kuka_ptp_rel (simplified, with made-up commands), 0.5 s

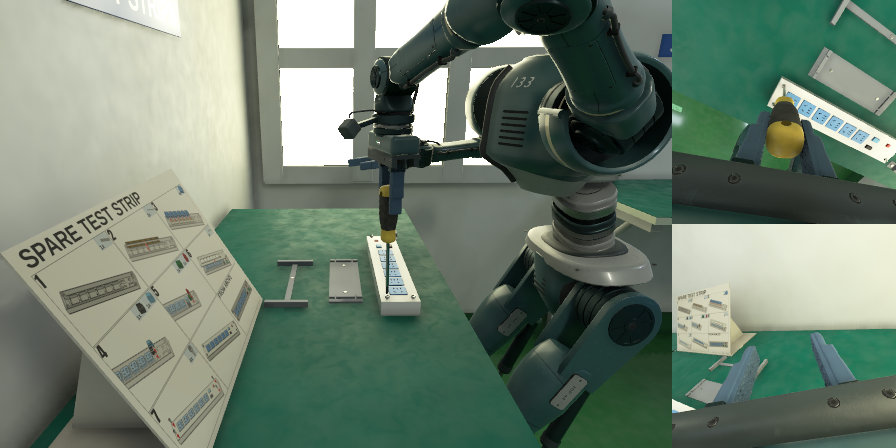R joints -51 55 29 136 -47 3 -77, 397 -295 204, 90 44 -6, 44 -90 -2, 58. L joints 127 41 -121 123 -69 72 87, 362 154 210, 0 0 -100, 27 -96 0, 32. Torso joints 387. Base. Camera 453 887 402, 0 -96 -30, -100 0 0

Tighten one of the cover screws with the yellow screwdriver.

R: PTP_REL {A1 -0.09, A2 -0.03, A3 0.17, A4 0.02, A5 0.04, A6 0.07, A7 0.04}
L: PTP_REL {A1 3.40, A2 -2.15, A3 -4.94, A4 0.54, A5 1.37, A6 -4.26, A7 40.04}
L: GRIP(0.2)
